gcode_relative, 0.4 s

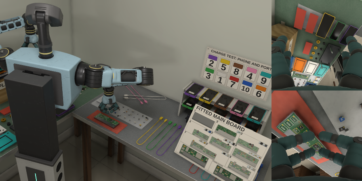R 350 -218 892, -7 -5 -100, 57 -82 0, 6, tips 19 -11 109, 19 11 109, -19 11 109, -19 -11 109. L 418 320 1177, 0 0 -100, 0 -100 0, 112, tips 19 66 131, 19 -66 131, -19 -66 131, -19 66 131. Base. Camera -1015 -670 1982, 83 18 -53, 25 -96 7

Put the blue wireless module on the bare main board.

T1 G91 G1 X10.8 Y-6.5 Z-3.4 A-0.4 B0.0 C-16.1 S5.9
